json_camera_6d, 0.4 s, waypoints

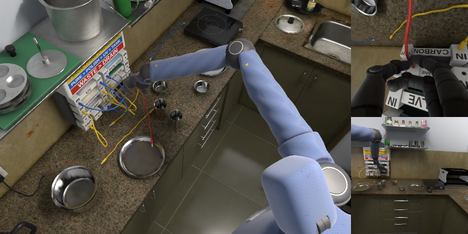R -260 -207 1699, -38 -14 91, -75 62 -22, 0, tips 0 -8 167, 15 9 172, -15 -25 119. Base. Camera 1502, 0 -55 -83
{"arm": {"position": [-0.260, -0.207, 1.699], "rotation": [0.534, 0.775, 0.338, -0.755, 0.617, -0.222], "gripper": 0.000, "thumb": [0.000, -0.008, 0.167], "index": [0.015, 0.009, 0.172], "middle": [-0.015, -0.025, 0.119]}, "base": [0.000, 0.000, 0.000]}

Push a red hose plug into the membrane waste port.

{"arm": {"position": [-0.260, -0.209, 1.698], "rotation": [0.520, 0.778, 0.352, -0.760, 0.609, -0.226], "gripper": 0.000, "thumb": [0.000, 0.010, 0.159], "index": [0.015, -0.011, 0.164], "middle": [-0.015, -0.025, 0.119]}, "base": [0.001, 0.000, 0.002]}
